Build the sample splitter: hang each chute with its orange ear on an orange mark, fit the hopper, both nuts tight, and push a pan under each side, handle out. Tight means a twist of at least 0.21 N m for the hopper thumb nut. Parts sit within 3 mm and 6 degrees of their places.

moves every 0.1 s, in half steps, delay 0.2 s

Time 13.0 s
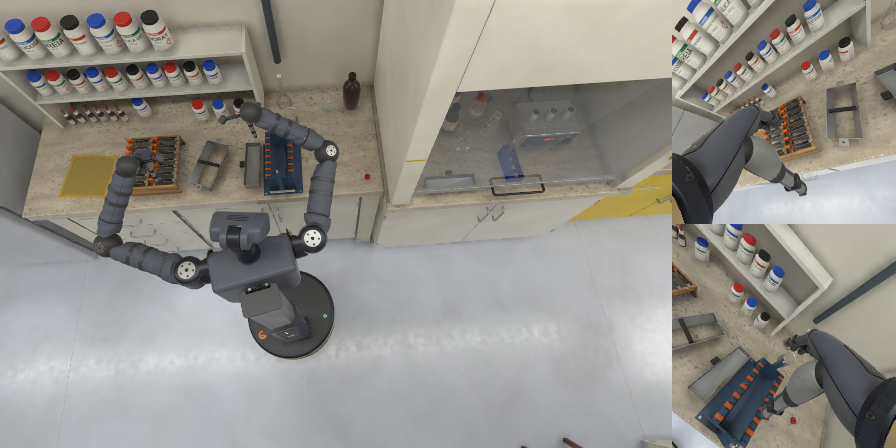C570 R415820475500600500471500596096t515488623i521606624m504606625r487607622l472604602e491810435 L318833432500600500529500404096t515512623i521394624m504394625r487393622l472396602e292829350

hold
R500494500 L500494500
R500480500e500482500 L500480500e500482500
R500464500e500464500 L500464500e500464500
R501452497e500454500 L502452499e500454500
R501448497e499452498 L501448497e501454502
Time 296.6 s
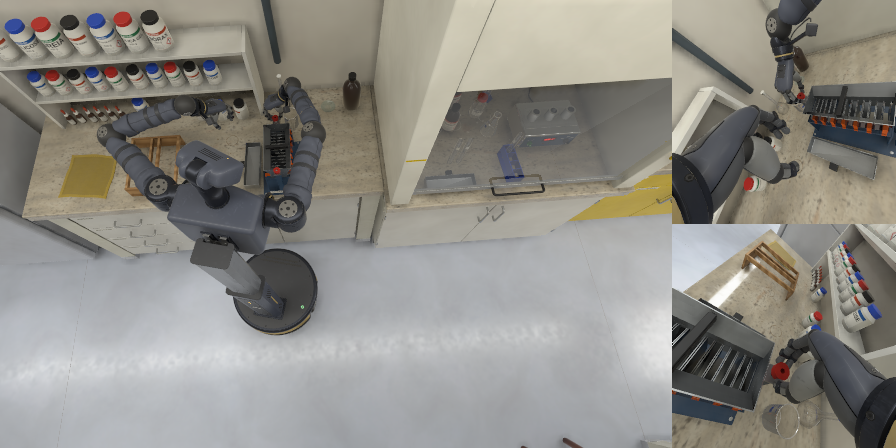C570 R429866517501600499400501505021t513528624i524564625m506564625r490543556l478542551e479800448 L384828483500600500436500423046t515484624i524423626m507423625r490460566l479461560e292798446

R500506500500512500500
R500504500500528500500
R502504499500548500500
R502504499500566500500
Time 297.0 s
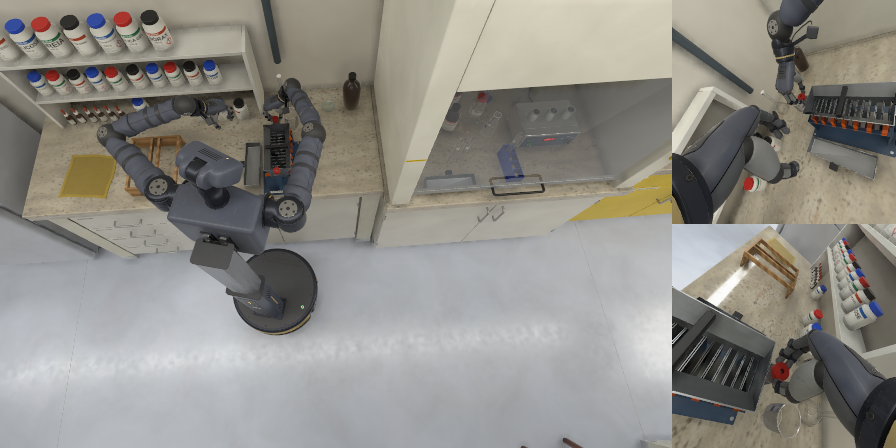C570 R428868516502600499400502506021t514527624i524564625m506563625r490543556l478542551e480800448 L384828483500600500436500423046t515484624i524423626m507423625r490460566l479461560e292798446

R502504499500574500500
R500504500500572500500
R500504500500556500500t504514497
R500504500500538500500
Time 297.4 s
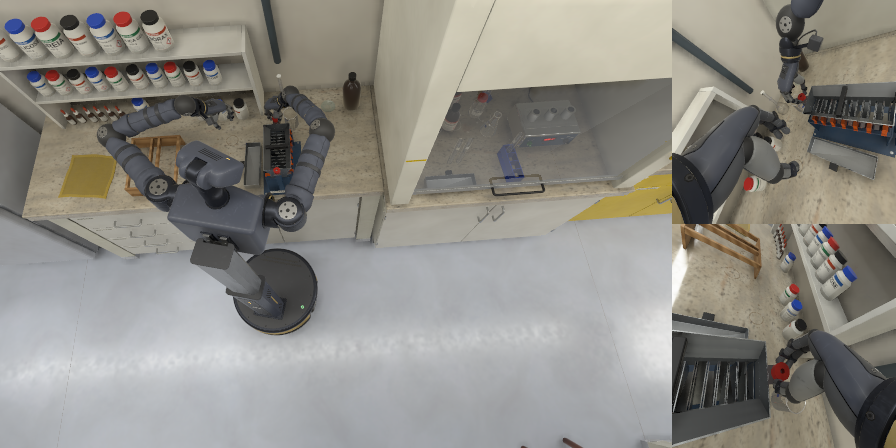C570 R429868516501600499413502549021t513528624i524564625m506563625r490543556l478542551e488789445 L384828483500600500436500423046t515484624i524423626m507423625r490460566l479461560e292798446

R500504500500520500500
hold
hold
R490500507502496499500t504510497i499494498m500497499
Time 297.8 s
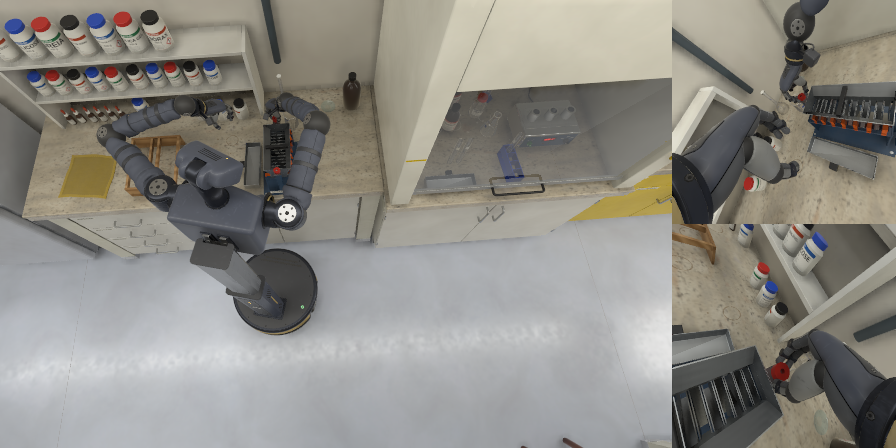C570 R429868516500600499431501573021t513527624i524564625m506563625r490543556l478542551e483778444 L384828483500600500436500423046t515484624i524423626m507423625r490460566l479461560e292798446

R482498513502490499500t501503500i500498500m500499500e497522508
R469498510502488499500t499500500i500501500m500501500e495524509
R460498505500488500500t500502500i500505501m500504501e488518508
R455500507500486500500t501504499i500506500m500505500
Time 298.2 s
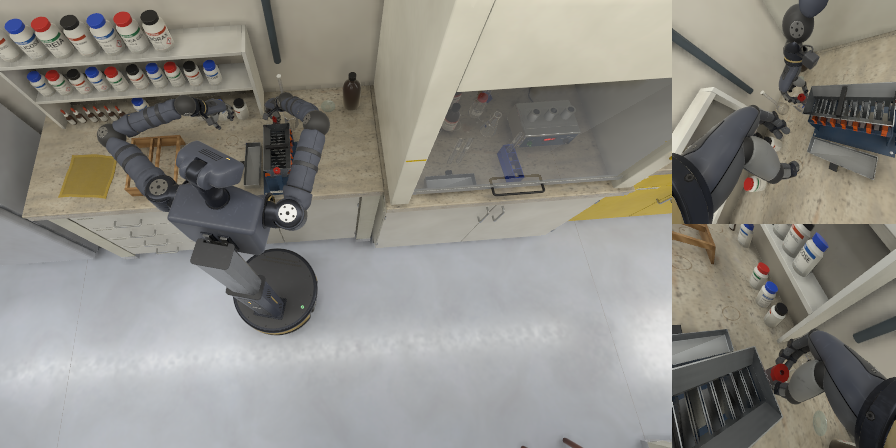C570 R428867517501600499430501572023t513523625i524562624m506562624r490543556l478542551e483780444 L384828483500600500436500424046t515484624i524423626m507423625r490460566l479461560e292798446

R458502515501486502500t503506499i500506500m500505500
R467500524503486501500t502506498i500509500m500510500r500498504l501498502
R484500532502488499500t500509498i500508500m500509500l500499503
R502500534500488500500t497507498r500498507l500498506
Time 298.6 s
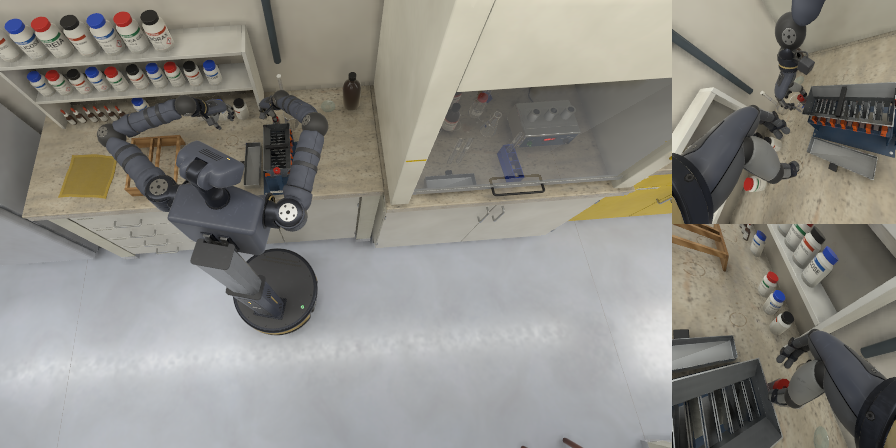C570 R421867518500600499424501566042t515510625i524568625m506567625r490543556l478542551e481784446 L384828482500600500436500424046t515484624i524423626m507423625r490460566l479461560e292798446

R518502529500486500500i500502500r500500504l500500504
R532502516500486500500t494501500r500500504
R537502503500486500500t494497501l501500502
R533502491500486500500t495493501r500500502l500500502 L504498498
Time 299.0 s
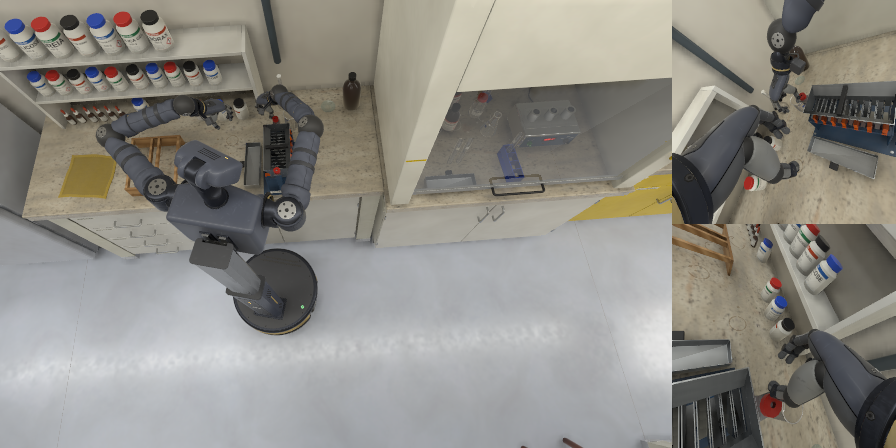C570 R419867523501600499419501559038t519522623i524576625m506576625r490541563l478540556e478791448 L383828483500600500436500423046t515484624i524423626m507423625r490460566l479461560e291798445

R525502478500486500500t497489502r500500502
R512502468500486500500t500488502l500499501
R499502463500488500500t502489502r500499501
R483500464498488501500t505492501 L498500496
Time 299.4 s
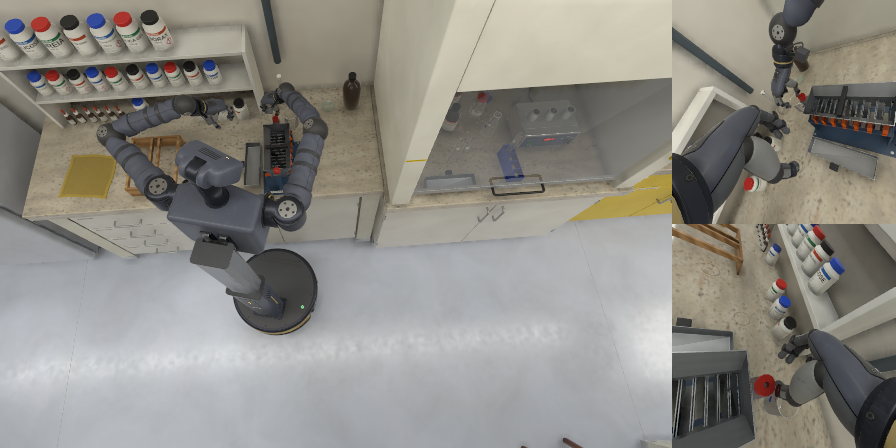C570 R425867523501600500414501552037t510524623i524576625m506576625r490541565l478540559e482793447 L384828483500600500436500423046t515484624i524423626m507423625r490460566l479461560e292798446

R473500470498486501500t508497501
R467500485500486500500t508501500
R466500498500486500500t507505500
R470500511500488500500t505508500
